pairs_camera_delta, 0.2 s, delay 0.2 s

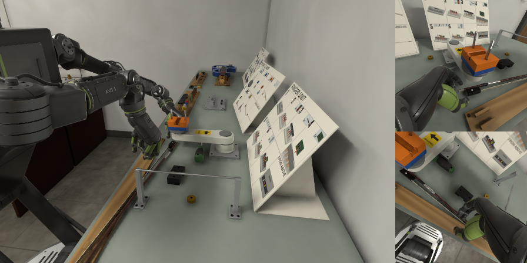R -176 63 750, -42 78 47, 89 44 8, 24, tips 15 27 124, 24 66 125, 6 66 125, -10 40 66, -21 39 60. L -95 18 1005, -13 96 -25, -97 -8 22, 22, tips 15 -21 124, 15 -73 126, 7 -44 75, -10 -40 66, -22 -39 59. Base. Camera 470, 1 -91 -42

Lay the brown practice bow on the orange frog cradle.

R: position x=+0 y=+0 z=+0 grip=-1 thumb thumb_x=+0 thumb_y=+0 thumb_z=-1 index index_x=+0 index_y=+0 index_z=+0 middle middle_x=+0 middle_y=+0 middle_z=+0 ring ring_x=+0 ring_y=+0 ring_z=+0 little little_x=+0 little_y=+0 little_z=+0 | L: position x=+2 y=+21 z=-10 rotation rx=-3.7 ry=-0.8 rz=+4.2 grip=+1 thumb thumb_x=+0 thumb_y=+1 thumb_z=+0 index index_x=+0 index_y=-1 index_z=+1 middle middle_x=+0 middle_y=+0 middle_z=+0 ring ring_x=+0 ring_y=+0 ring_z=+0 little little_x=+0 little_y=+0 little_z=+0 | base forward=+0 left=+0 turn_left=+0.0
